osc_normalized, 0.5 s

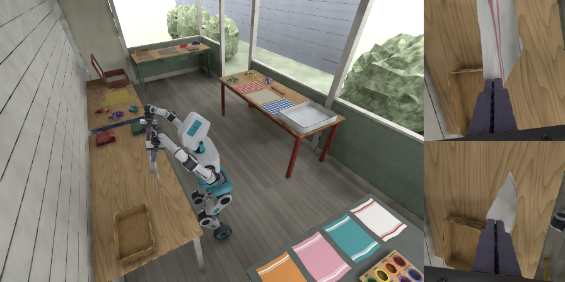R 446 -205 465, 28 23 -93, -95 -6 -30, 2. L 432 60 464, 31 -5 -95, -95 -5 -31, 2. Base. Camera 314 1222 1506, -21 -74 -64, -95 32 -5

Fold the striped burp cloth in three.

[0.000, 0.000, 0.000, 0.000, 0.000, 0.000, 1.00, 0.000, 0.000, 0.000, 0.000, 0.000, 0.000, 0.93, -0.757, -0.001, 0.004]
